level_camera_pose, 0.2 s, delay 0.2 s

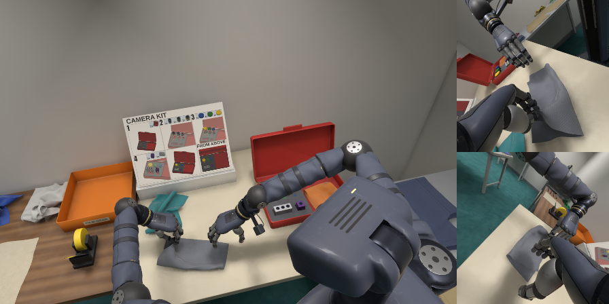R -62 889 573, -3 100 -1, -99 -3 -14, 75, tips 15 2 125, 21 92 125, 4 92 125, -13 92 122, -28 94 107. L -268 925 610, 7 100 1, -99 7 -9, 0, tips 16 -47 121, 24 -58 125, 4 -55 124, -13 -52 122, -28 -54 109. Base. Camera 977, -4 64 76, 100 7 0
R485722393497600499401497486075t500500500i500500500m500500500r500500500l500500500 L433731402507600501401507491000t500500500i500500500m500500500r500500500l500500500 B500500500

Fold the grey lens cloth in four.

Ri500501500m500501500 L434736405507600500400507499000t502477487i497518492m500506497
